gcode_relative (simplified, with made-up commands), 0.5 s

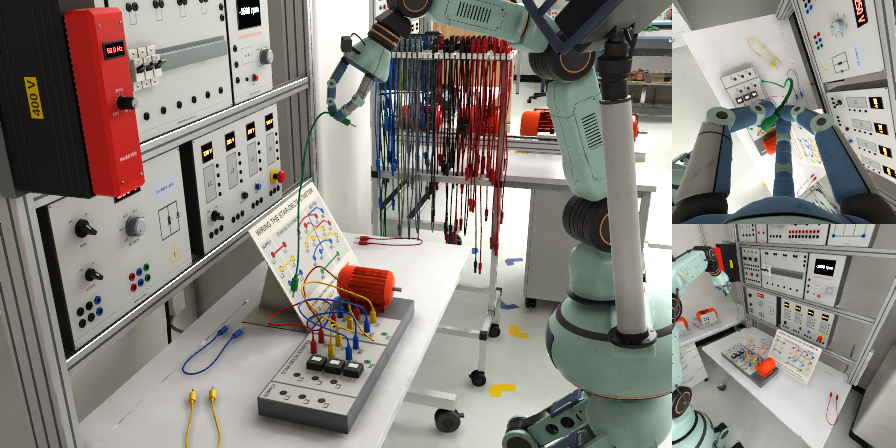R 467 281 610, 49 29 -82, 63 -77 10, 5, tips 0 -21 145, 4 0 146, -6 3 147. Base. Camera 9 1510 881, 33 -87 -36, -94 -34 -3

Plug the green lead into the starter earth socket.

G91 G1 X25.5 Y77.7 Z-102.8 A-0.1 B0.2 C4.4 S15.8
